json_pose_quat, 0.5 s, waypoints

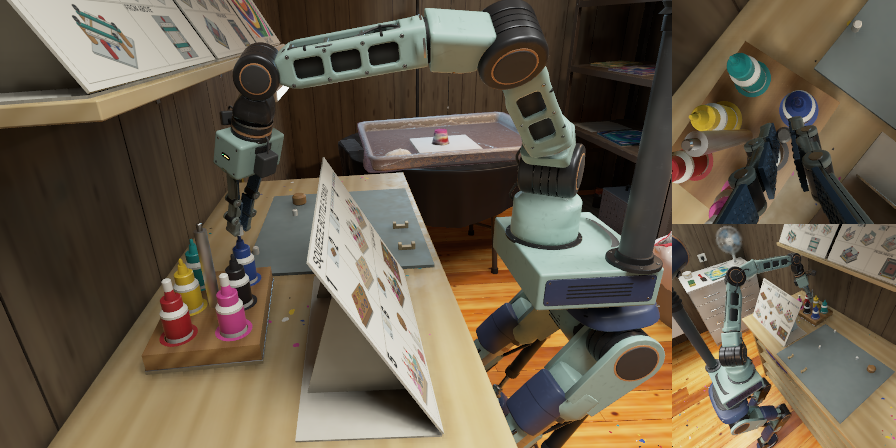R 638 134 1032, 30 -23 -93, -60 -80 0, 14. Base. Camera 429 877 1342, 4 -92 -40, -100 -2 -7
{"arm": {"position": [0.638, 0.134, 1.032], "rotation": [0.063, 0.931, -0.310, 0.182], "gripper": 0.014}, "base": [0.000, 0.000, 0.000]}

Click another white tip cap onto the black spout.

{"arm": {"position": [0.644, 0.180, 1.032], "rotation": [0.057, 0.938, -0.288, 0.182], "gripper": 0.010}}
